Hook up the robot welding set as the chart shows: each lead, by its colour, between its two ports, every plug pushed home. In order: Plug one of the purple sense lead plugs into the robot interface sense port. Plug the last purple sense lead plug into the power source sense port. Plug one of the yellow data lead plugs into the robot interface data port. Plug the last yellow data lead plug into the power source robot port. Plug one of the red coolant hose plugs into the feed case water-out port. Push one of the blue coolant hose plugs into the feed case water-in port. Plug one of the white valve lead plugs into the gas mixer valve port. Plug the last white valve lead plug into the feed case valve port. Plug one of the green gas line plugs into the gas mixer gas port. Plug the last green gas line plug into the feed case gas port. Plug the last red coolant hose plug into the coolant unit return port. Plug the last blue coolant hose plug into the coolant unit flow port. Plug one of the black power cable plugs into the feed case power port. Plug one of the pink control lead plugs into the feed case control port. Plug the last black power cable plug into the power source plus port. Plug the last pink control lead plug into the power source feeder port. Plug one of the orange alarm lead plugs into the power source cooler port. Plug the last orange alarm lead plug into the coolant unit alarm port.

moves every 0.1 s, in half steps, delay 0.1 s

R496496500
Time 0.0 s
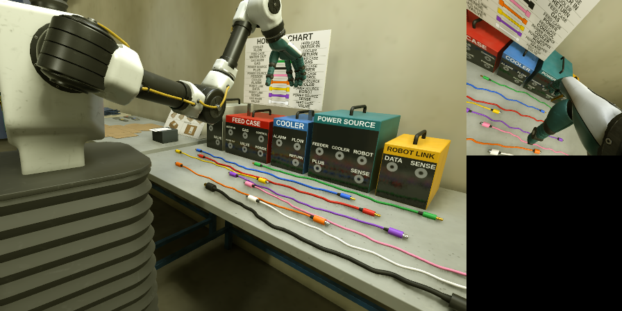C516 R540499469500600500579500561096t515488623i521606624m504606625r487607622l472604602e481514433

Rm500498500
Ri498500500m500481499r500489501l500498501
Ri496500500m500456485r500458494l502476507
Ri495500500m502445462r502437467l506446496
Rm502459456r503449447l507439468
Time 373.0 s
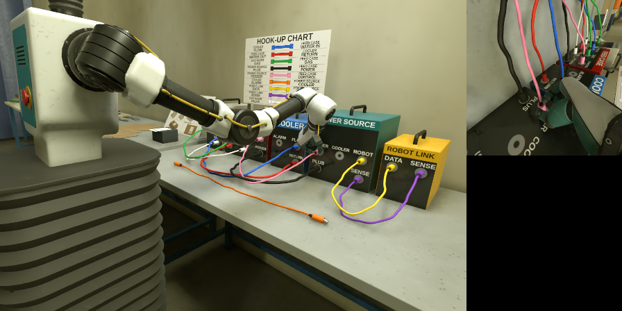C516 R583562495564566540427534559005t518535624i516564626m507545563r490543556l478542551e503528427

R492496497t498493500i499505499m500498504r500498503l500500503
R490492497t497493500i500501499m500499504r500499503l500499503
R489488495t498496500m500499508r500498506l501498506
R487480494t498499500m500498505r500500504l500499503
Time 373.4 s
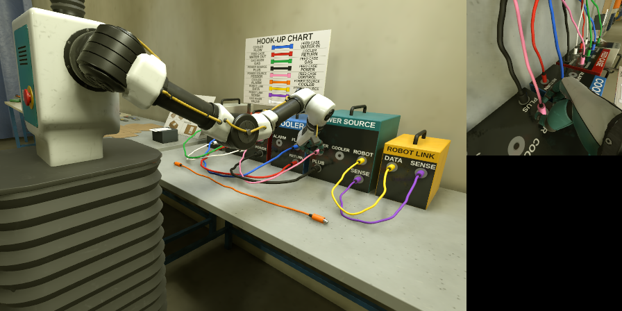C516 R583562495564566540427534560014t516527624i515568625m507544566r490542559l478541554e503530426

R475466489500504500500i500499500m500498504r500500504l500500503
R466452480500508500500m499500502r500500502l500500502
R452442464500516500500m499500502r500500502
R444436449500522500500
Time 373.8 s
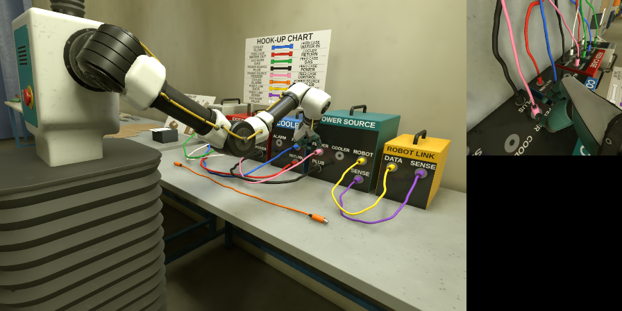C516 R578556492565566538430534562013t515527624i515567625m506542571r490541564l478540558e500535424

R439436438500528500500m500501502r500499502l500500501
R443440439500528500500
R454452450500524500500
R468466466500516502500m500501501l501499501
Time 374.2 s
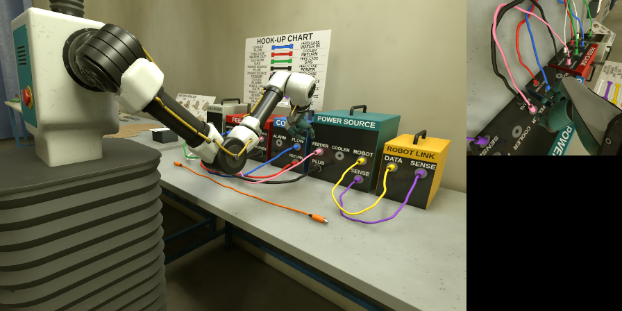C516 R567544481571565526441534573013t515527624i515567625m506543573r490540566l478540559e495545418

R484482484498508502500
hold
R496496500
hold
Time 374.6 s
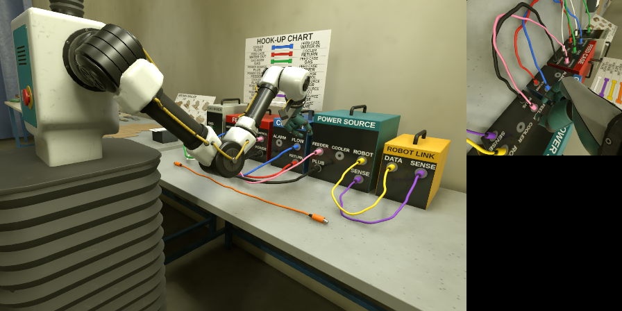C516 R565542477572566522445534576013t515527624i515567625m506544574r490540566l479539560e494547417

hold
R497498492502506500500
R498500480504512502500
R499502462507522505500
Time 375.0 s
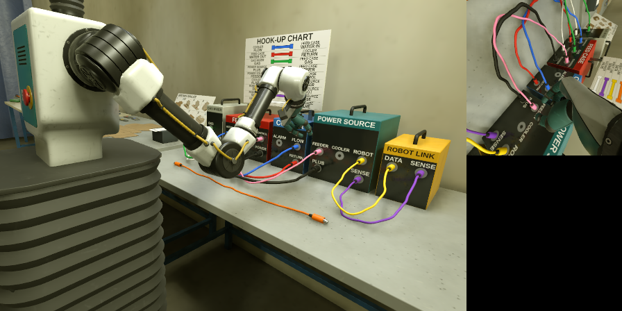C516 R565542476572566521447534578013t515527624i515567625m506544574r490540566l479539560e494547417

R498504447509530507500
R496506435511536509500
R496508431511538511500
R498510431511538511500
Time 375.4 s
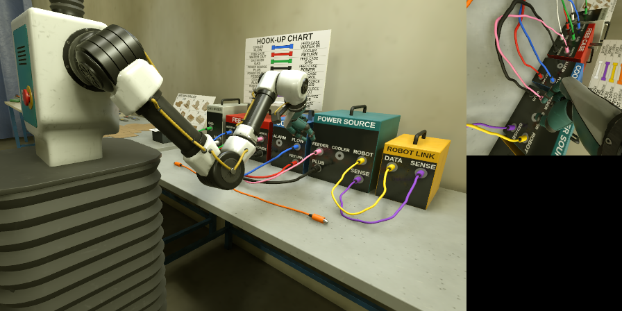C516 R565543465572569511462526589013t515527624i515567625m506544574r490540566l479539560e493552408

R498512431511540511500
R498514433511540509500
R498514433511540509500
R500516434511540509500
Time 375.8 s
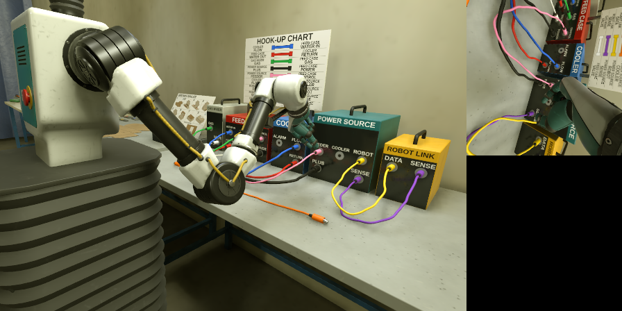C516 R565547452567574498485517597013t515527624i515567625m506544574r490540566l479539560e493555393

R500518432511540511500
R498520433511540511500
R498522433511538509500
R500524436511540509500
